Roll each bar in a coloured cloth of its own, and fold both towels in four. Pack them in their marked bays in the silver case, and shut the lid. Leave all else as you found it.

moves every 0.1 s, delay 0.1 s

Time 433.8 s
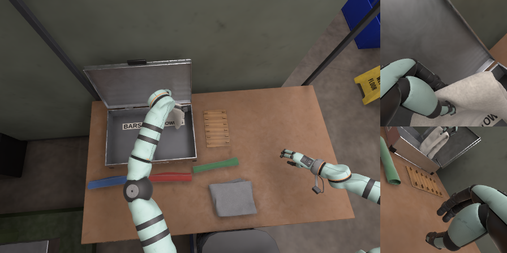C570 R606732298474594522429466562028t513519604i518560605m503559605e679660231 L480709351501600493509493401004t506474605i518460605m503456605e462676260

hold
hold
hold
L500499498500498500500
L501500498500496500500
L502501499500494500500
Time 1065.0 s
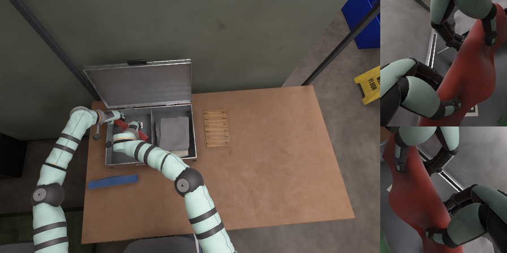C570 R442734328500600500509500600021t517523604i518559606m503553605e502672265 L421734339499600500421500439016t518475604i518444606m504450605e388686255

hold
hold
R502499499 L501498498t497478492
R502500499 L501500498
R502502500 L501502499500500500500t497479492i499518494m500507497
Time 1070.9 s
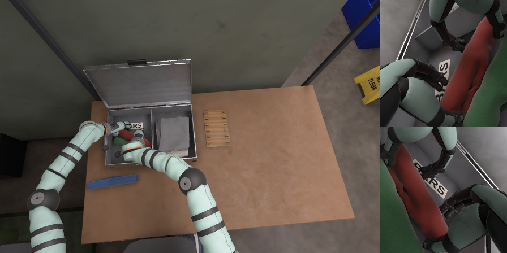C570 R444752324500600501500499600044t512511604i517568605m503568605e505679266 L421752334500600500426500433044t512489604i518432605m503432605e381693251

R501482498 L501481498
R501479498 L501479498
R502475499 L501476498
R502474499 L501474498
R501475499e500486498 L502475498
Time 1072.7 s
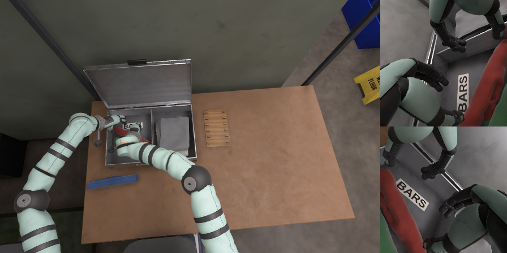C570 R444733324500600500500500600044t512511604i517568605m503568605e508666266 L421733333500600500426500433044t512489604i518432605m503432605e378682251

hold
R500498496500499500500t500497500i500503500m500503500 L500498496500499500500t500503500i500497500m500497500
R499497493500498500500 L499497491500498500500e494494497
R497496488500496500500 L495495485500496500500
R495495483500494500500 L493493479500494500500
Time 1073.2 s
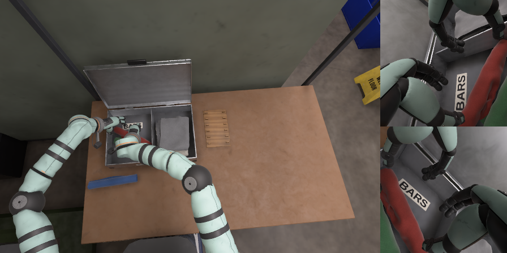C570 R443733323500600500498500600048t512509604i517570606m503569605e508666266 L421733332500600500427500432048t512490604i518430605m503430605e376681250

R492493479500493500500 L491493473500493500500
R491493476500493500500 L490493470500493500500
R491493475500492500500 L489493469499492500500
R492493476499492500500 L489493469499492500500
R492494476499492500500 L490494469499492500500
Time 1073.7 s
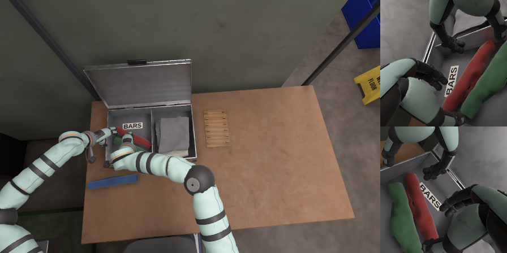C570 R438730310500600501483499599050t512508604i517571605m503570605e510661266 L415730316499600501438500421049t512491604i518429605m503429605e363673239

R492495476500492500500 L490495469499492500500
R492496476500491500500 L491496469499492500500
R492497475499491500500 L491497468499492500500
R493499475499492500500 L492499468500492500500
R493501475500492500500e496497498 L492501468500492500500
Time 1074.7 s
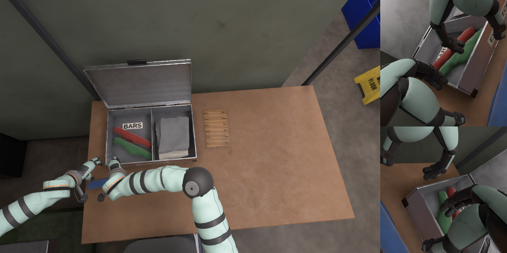C570 R428730284500600500453500588050t512508604i517571605m503570605e508656264 L405730282500600501466501406050t512491604i518429605m503429605e346664211

R496513481500494501500 L496513477500494501500
R497516486500496500500 L498516482500496501500
R499517489500497500500 L499516486499498500500
R500513493 L500513491499499500500
R501507496 L501508495500499500500
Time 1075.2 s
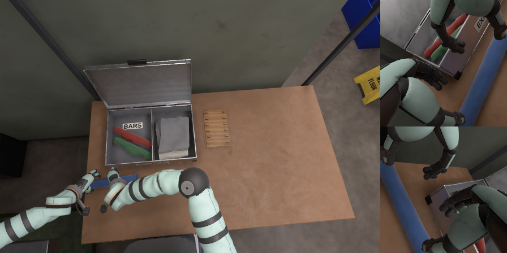C570 R426739275500600500445500584050t512508604i517571605m503570605e506661264 L402739272500600500474500403050t512491604i518429605m503429605e343666205

R501502497 L501503497
hold
hold
R501499499
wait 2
L501498500
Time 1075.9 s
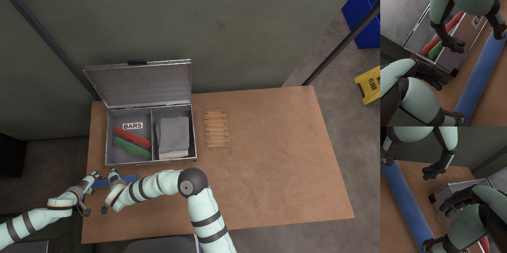C570 R426741275500600500446500584050t512508604i517571605m503570605e505662264 L402740271500600500475500403050t512491604i518429605m503429605e343667205

R501499500
hold
hold
hold
R501501499 L501501500
R501504499 L501504500
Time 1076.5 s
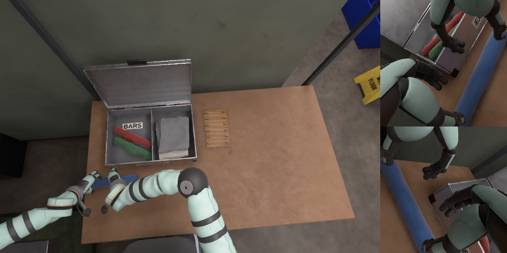C570 R426741275500600500446500584050t512508604i517571605m503570605e505662264 L402740271500600500475500403050t512491604i518429605m503429605e343667205

R502508500500499500500 L501509500e502502507
R502513501 L502513500
R501517501 L502517500
R501519501 L501519500
R501516500 L501516500500499500500
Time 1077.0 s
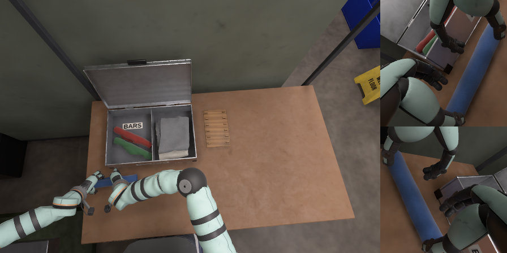C570 R426748276500600500445500583050t512508604i517571605m503570605e504667265 L402748272500600500475500403050t512491604i518429605m503429605e344670208

R501512499 L501512499
R502509499 L501509499
R502508499 L501508499
R501507499 L501507499
R501506499 L501506499
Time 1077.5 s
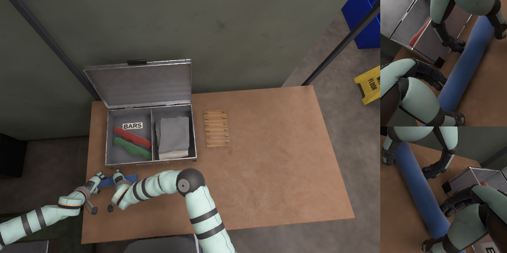C570 R426755276500600500445500583050t512508604i517571605m503570605e504673266 L402755272500600500475500403050t512491604i518429605m503429605e344675211

R501504499 L501504499
R501502499 L501501499
L501500499
Rt501500500
Ri501499500
Li500501501
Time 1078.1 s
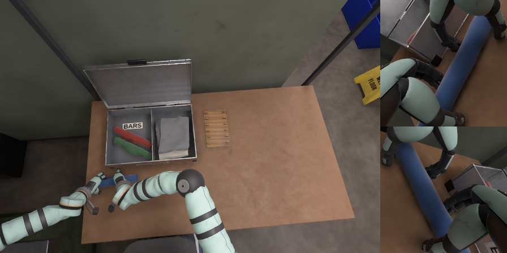C570 R426757276500600500445499583050t512508604i518571605m503570605e503675266 L402757272500600500475500403050t512491604i518429605m503429605e344676211

Rt501503500i501497500m500497500 Lt500496500i500504500m500503500
Rt501509500i500492500m500492500 Lt500491500i500509500m500508500
Rt500512500i500488500m500488500 Lt500488500i500512500m500512500
Rt500512500i500488500m500488500 Lt500488500i500512500m500512500
Rt500511500i500488500m500488500 Lt500490500i500512500m500512500
Rt500510500i499501500m500495500 Lt500493500i500502499m500507500
Rt500509500m500495500 Lt501490498i499510498m500503499
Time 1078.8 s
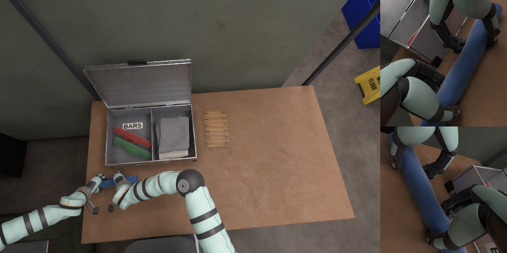C570 R426757276499600501445499583029t512519605i519563606m503557605e503675266 L403757272500600501475501403028t512480605i518437606m503442605e344676211

Rt500506499m500499499 Lt502478493i499518495m501508497
Rt500507499 Lt503470488i499523493m501511496
Rt501513496i500490498m500494498
Rt502523492i500483496m500490497 Lt501473489
Rt503532487i500478494m500487496
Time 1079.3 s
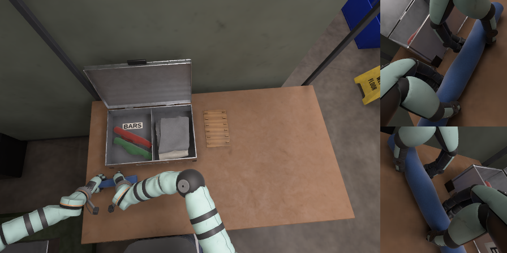C570 R426757276500600500445500583027t513521605i517564606m503558605e503675265 L403757272500600500476500403019t516474604i517440605m504445605e344676212

Rt503529488 Li500521494m500508497
hold
hold
Lt499480491m500507498
Ri499482495 Li498520494
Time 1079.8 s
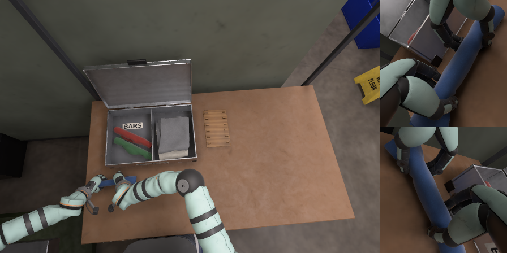C570 R426757276499600501445499583019t516526604i518560605m503555605e503675265 L403757272500600500476501403011t517469602i519442605m504449604e344676211

Lt499479491
Li498521493m500507497
Li499521493
Lt500479490
Li500521493
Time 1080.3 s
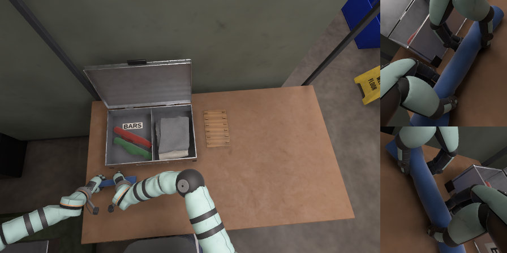C570 R426757276499600501445499583019t516527604i517561605m503556605e503675265 L403757272500600500476501403009t516468602i516443605m503450604e344677211

hold
hold
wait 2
R502500500 L499499499
R502498500 L499497499
R502495500 L499494499
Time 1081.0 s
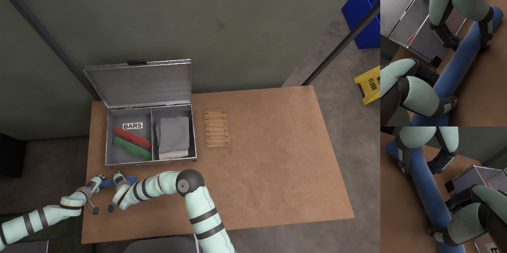C570 R426757276499600501445499583019t516527604i517561605m503556605e503675265 L403757272500600500475500403008t516468602i516443605m503450604e344676211

R502491500e500492499 L500490499m501506497
R503487499 L501487499
R503485499 L501485498
R503484499 L501484498
R502484500 L500484499t499481491
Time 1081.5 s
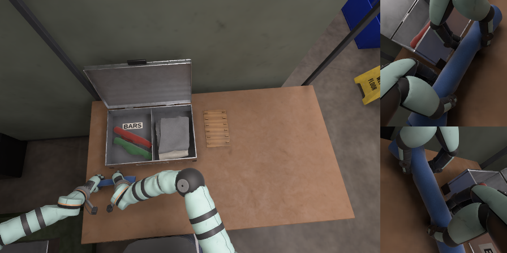C570 R426753276500600500445500583019t517527603i517561605m503556606e503671265 L403753272500600500476500403006t517467601i516444604m503452603e344674210

R502486500 L500486499
R502489500 L500488499
R502491500 L500491499
L500493499
R502496499 Lt499482492
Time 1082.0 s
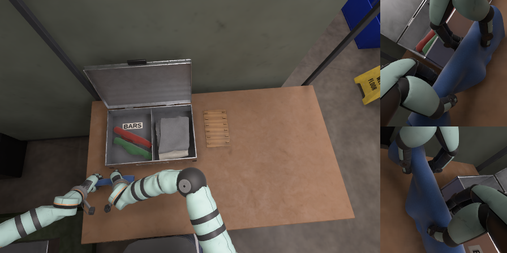C570 R426748276500600500445500583018t517527603i517561605m503556606e504667265 L403747272500600500476500403006t517467601i516444604m503452603e344671209

hold
R502497500
Li501519494
Lm500505498
Lt499483493i501518495
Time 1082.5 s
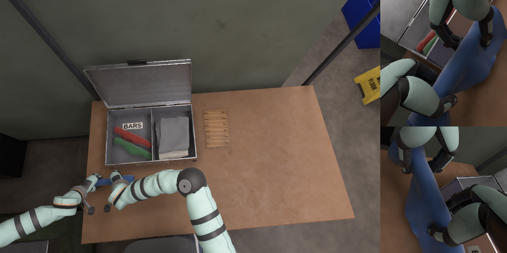C570 R426747276500600500445500583018t517527603i517561605m503556606e504667265 L403747272500600500476500403006t517467602i516444605m503452603e344670208

hold
hold
Lt498484493
Lt498485494i501517495m501504499
Lt498487495
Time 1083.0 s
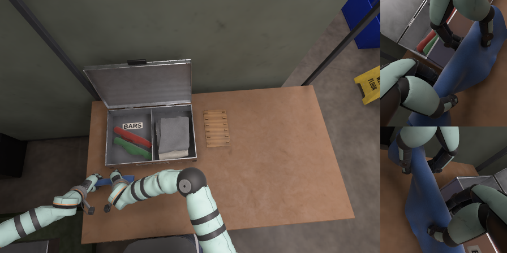C570 R426747276500600500445500583018t517527603i517561605m503556606e504667265 L403747272500600500476500403007t517467602i516444605m503452604e344670208

Li501516495
R502496500i500481495 L501496499t497488496i500515496m500503499
R502492500 L501493499t496489496i499514496
R502487499m501488495 L501487499
R503479499500501500500t499526488i500481494 L501480499500502500500t496490497i500513497m500502499
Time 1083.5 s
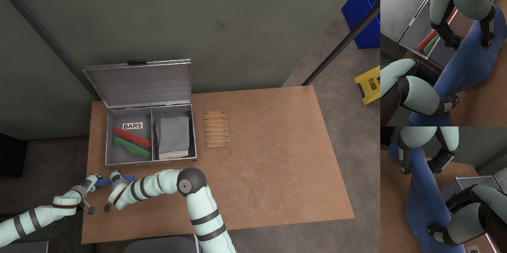C570 R426746276500600500445500583018t517527604i517560605m503556605e505666265 L402746272500600500476500403008t518468603i518444605m504452604e344670208

R503472501 L502474500
R503468502500501500500 L502470502501502500500t497491497
R504468505500502500500 L503470507501503500500i500513497
R506472511501504500500 L505475514500504500500t497492497i500511497
R508478518501506500500e506487498 L507481521500506501500t496493498m500501499
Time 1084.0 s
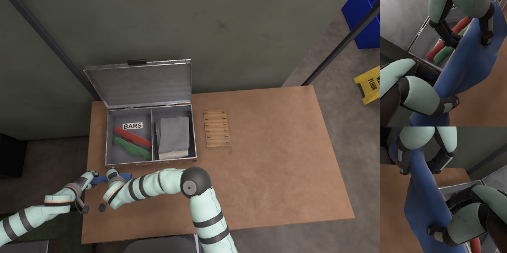C570 R426735277500600500446500584018t517527603i518560605m503555605e507658264 L403735273500600500474500404009t518469603i518444606m504452605e344664205

R510483524500507500500t499526489 L509485527500507501500t496495499i500509498
R511487526500507500500 L510487531500508500500t496493498i499510498
R511489526500507501500 L511489532500508500500t496492497
R511489527500507501500 L511489533501508500500
R511489527501507500500 L510489533501508500500t497493498i500509498
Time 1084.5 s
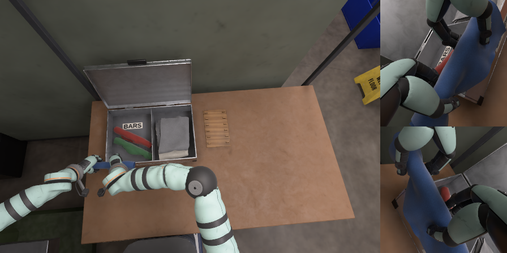C570 R430726289500600500457500590018t517527604i518560605m503555605e511654264 L407727288500600499463499407011t517471604i517444606m504451604e349663217

R511488526501507500500 L510490533501508500500t497492498
R511490526501508500500 L510491532501508500500t497491497i500511497
R510492527501508500500t499526488 L510493533501508500500i500510497e518505526
R509494527500508501500 L510495533501508500500t497491497
R510495527501508501500 L510495534501509500500
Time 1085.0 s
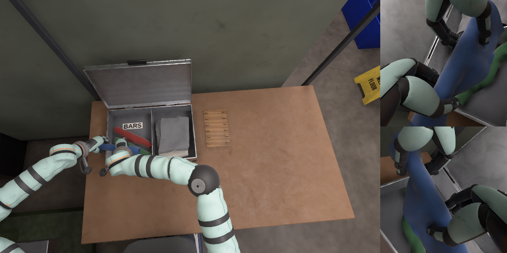C570 R436722306500600500472500596018t517527604i518560605m503555605e512656265 L412723309500600499448499414011t517471604i517445606m504451604e357665231

R510494527501508500500 L510494534501509500500t497489497i500511497m500502499
R509495526501508500500 L510495533501508501500t497488496i500512497m500503499
R509495525501508500500 L510495533501508501500
R509496524501508500500 L510496531501508500500
R508496522501506501500 L508496528501507500500t497490497i500511497m500502499
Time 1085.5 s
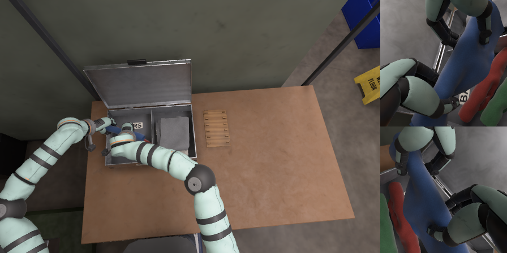C570 R440720322500600499487501599018t517527604i518560605m503555605e510660265 L418722328500600499435499424010t517471604i517445606m504452604e371672246

R507496517501505501500 L507496522502506500500t497491497
R505497510501504500500 L505497513502504500500i500510497
R504497505 L503497506501502501500t497492497m500501499
Lt497492498
Lt497491497m500502499
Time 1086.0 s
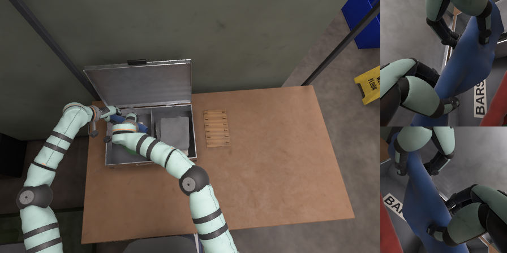C570 R443720331500600499496501600018t518527604i518560605m503555605e506665265 L421722339500600499429500430010t517471604i517445606m504452604e384677254

L500497498t497488496i500512497m500503499
hold
hold
Lt497489497
R501499498 L500500498t497490497i500511497m500502499
R501507498500500500500e502521506 L501507498500501500500t497491497e502523504
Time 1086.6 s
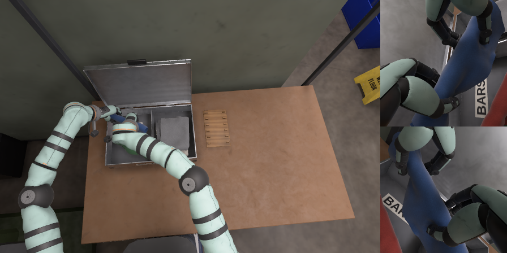C570 R443720331500600500496500600018t518527604i518560605m503555605e506665265 L421722340499600500429500430010t517470604i518445606m504452604e384677254

R501517498e508539512 L501517498t497492497i500510497m500501499e499543506
R501523500e509547514 L500524499499500500500t497492498e498549507
R501521501e508545513 L500521500e498544506
R502516498e507543512 L501516498t497490496i500511497m500502499e497539506
R502506496e505537510 L501505496501501500500t497489496e497531505
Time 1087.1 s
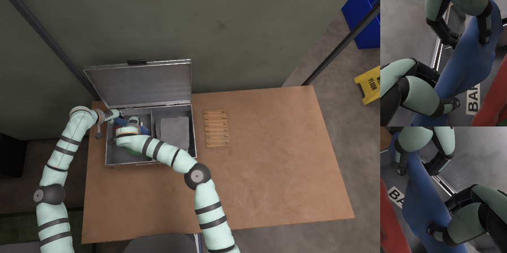C570 R443732331500600499496501600018t518527604i518560605m503555605e509683271 L420734340500600499429499430010t517471604i518445605m503452604e382696256

R502497495e501525505 L501496495e502518503
Re499511500 L501493496
R502496497 Lt497487496i499513497m500503499
hold
L501500499500500500500i499514496
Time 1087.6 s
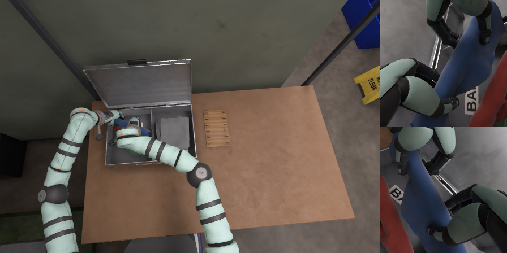C570 R443732331500600500496500600018t518527604i518560605m503555605e511694274 L421733339500600500429500430010t517470604i518444606m503452604e381705257

Lt497488496i500513496
Lt497490497i500512497m500502499
Lt497492497i500510497
Lt497492498m500501500
Lt497493498i500509498
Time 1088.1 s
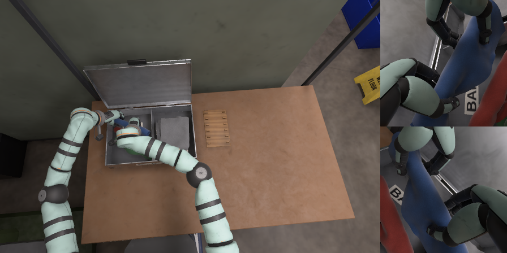C570 R443732331500600500496500600018t518527604i518560605m503555605e511694274 L421734340500600500429500430010t517471604i518445606m503452604e381705257

hold
hold
Lt497494498
Lt497495498i500508498m500501499
Lt497496499
hold
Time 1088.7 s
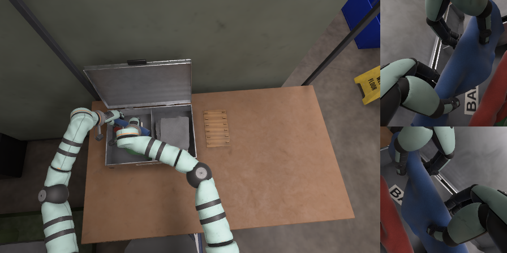C570 R443732331500600500496500600018t518527604i518560605m503555605e511694274 L421734340500600500429500430011t517471604i518444606m503452605e381705257

Lt497493498i500509498
Lt497491498
Lt497492498
hold
Lt497494498
Li499508498
Lt497495499
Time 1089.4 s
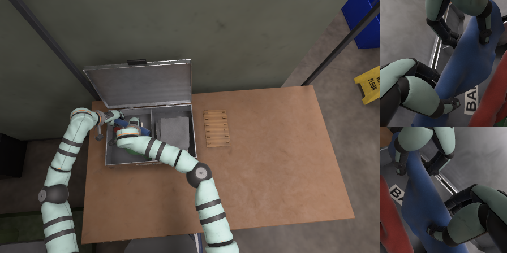C570 R443732331500600500496500600018t518527604i518560605m503555605e511694274 L421734340500600500429500430011t517472604i518444606m503451605e381705257

hold
Lt497494498i500508498
Lt497494498
Lt497495498i500507498
hold
Lt497493498i500509498
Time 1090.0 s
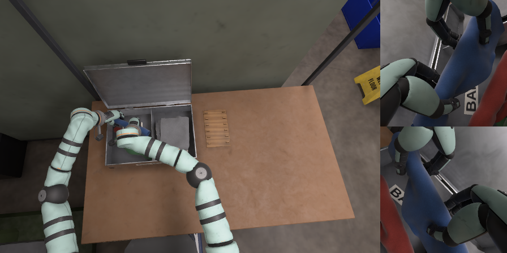C570 R443732331500600500496500600018t518527604i518560605m503555605e511694274 L421734340500600500429500430012t516472604i517445606m503452604e381705257

Lt498490497i500510497m501502499
Lt498487496i500512497m501503499
Lt498488496
hold
Lm500502499
Lt497490497i500511497
hold
Lt497491497
Li499510497
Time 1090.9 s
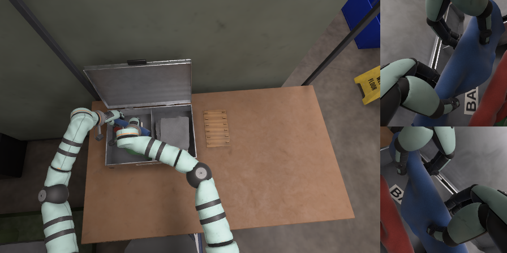C570 R443732331500600500496500600018t518527604i518560605m503555605e511694274 L421734340500600500429500430011t516471604i518445606m504452605e381705257

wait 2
Lt498490497i500511497
Lt498489497
Lt498488496
hold
Lt498489497
hold
L500497498
R501498500 L500498499t498490497
R501500502 L499500502i500510497
R500501505501499501500 L499502505t497492498i500510498
R500503507 L498503506501500500500i500509498m500501500
R499505509 L497505508
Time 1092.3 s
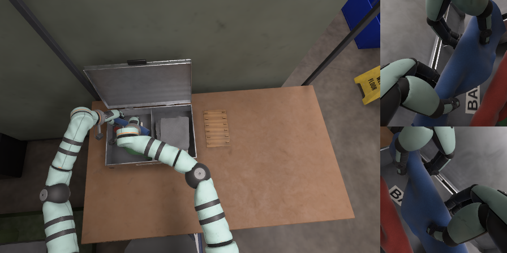C570 R442733332500600500496500600018t518527604i518560605m503555605e510695273 L420735341500600500429500430011t516471604i518445606m504452605e382705258

R499506508500499500500 L497506507500499500500t497493498
R500508506501498500500 L499508505t497495498i500508498
R501510504501498501500 L499510503501499500500t497496499m500500499
R503511503 L500511501501499501500t497497499i500507499
R503512501500498500500 L501511499500499501500t497495499
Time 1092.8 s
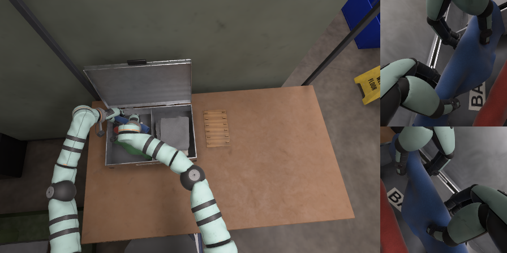C570 R441739337500600500493500600018t518527604i518560605m503555605e505697272 L418741346500600500430500428012t516472604i518444606m504451605e387706259

R502512500499497500500 L501511498499498501500t497493498i499508498m500501500
R502512499498498500500 L500511497499498502500m500502500
R502511499498499500500 L501510497499499502500
R503510498498499500500 L501508497499500501500t497494498
R502509496499500501500 L501507497499501501500
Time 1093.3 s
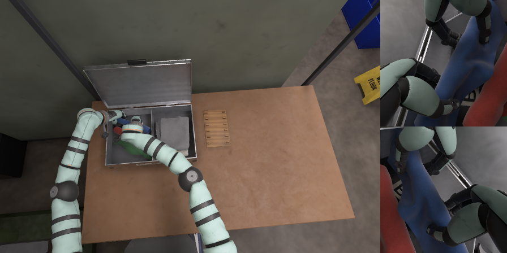C570 R441747339500600497490503599018t518527604i518560605m503555605e503701271 L418748346498600498433497426012t516473604i517445606m504451605e388709259

R502508495499502501500 L502506496499502501500m500501499
R503508495499502500500 L502505496499502501500t498493498
R502507495499502500500 L501504496499502501500t498492498i500509498
R502506495499502500500 L501504496499502501500t498490497i500510497m500502499
R502504496499501500500 L501502497500502501500
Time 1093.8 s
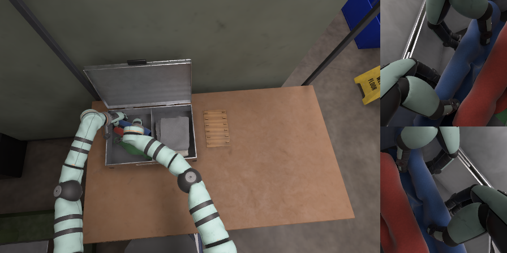C570 R441753337500600495493505600018t518527604i518560605m503555605e502704270 L418754346496600496431494428012t516473604i517445606m504451605e390711260

R502501497 L501500497
R502499497 Lt498490497
R502498497500500500500 L501497497t498489497i500511497
Lm500502499
Lt498489497
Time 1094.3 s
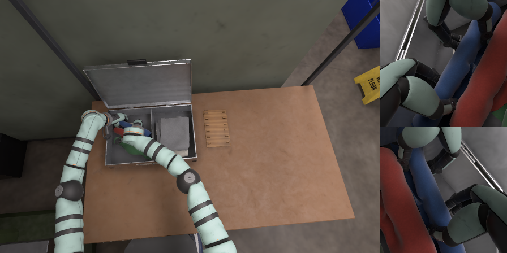C570 R441755337500600494494506600017t518527604i518560605m503555605e502705270 L418755345495600496430494429011t516471604i518445606m504452604e391711260

hold
Lt498490497
Li499510497
Lt498491498
Li500510498
hold
R502498497500500500500 Lt498492498i500509498m500501500
Lt498494498i500508498
R503497498 Lt497495498i500507498
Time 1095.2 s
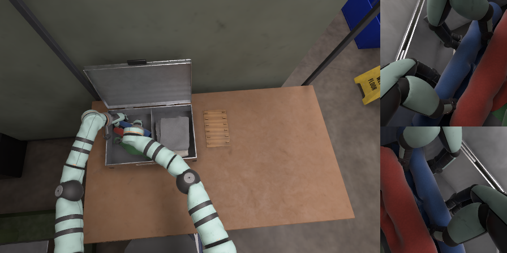C570 R441755337500600493494506600017t518527604i518560605m503555605e502705269 L418755345495600496430494429011t516472605i518444606m504452605e391711260

R503498498t499525489m501489496 Lt497496499m500499500
Rt497515494i500488497m501494498 L501497497t497501499i500502499m500496500
Rt495498500i500499500m501504500 Lt497508501i500495500m500489501
Rt495487501i500505500m500510500 L501496497t497512500i500492499m500486500
Rt494486501i500506500m500511500 Lt497511500i500492500m500488501
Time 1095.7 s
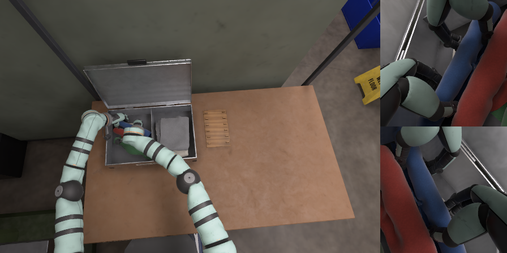C570 R441755337500600494494506600019t518526604i518560605m503556605e502705270 L418755345495600496430494429018t515476605i518443606m503448605e391711260

Rt496487500i500506500 Lt498509499i500494499m500493500
Rt497491500i500504500m500503500 Lt499504499i500497500
Rt498493499i500503500 Lt500501500i500499500
Li500501500
R501497497
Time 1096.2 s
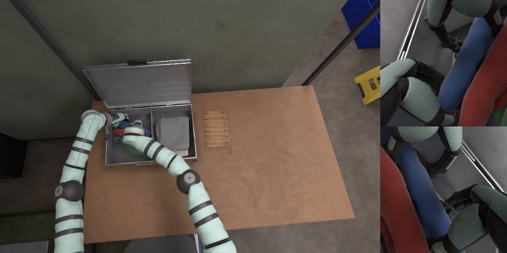C570 R441755337500600494494506600044t511510604i518567605m503566605e502705270 L418755345495600496430494429040t512487604i518434605m503436605e391711260

Rt500499500 Lt500499500
Rt501500500i500499500 L501497497
Rt501501501i500498500
Rt501502501
Rt501502501
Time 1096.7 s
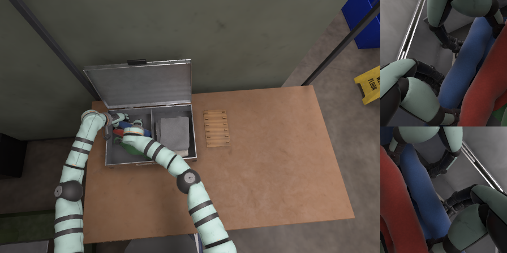C570 R441755336500600493494507600044t512510604i518567605m503566605e502705270 L418755345495600496430494429038t513486604i518435605m503436605e391711260

Rt501502500
Rt501502500
hold
hold
hold
